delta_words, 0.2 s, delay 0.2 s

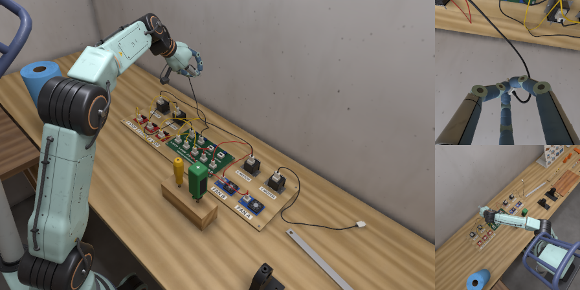R -52 519 918, 53 73 43, -45 -19 87, 5, tips 0 -3 144, 14 4 145, -14 4 145. Base. Camera 1679, 3 69 73, 100 -4 0

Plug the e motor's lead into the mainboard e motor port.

R down 1 away 1 tipaway 0 close 5t500503498i474495484m526494483 B500500500
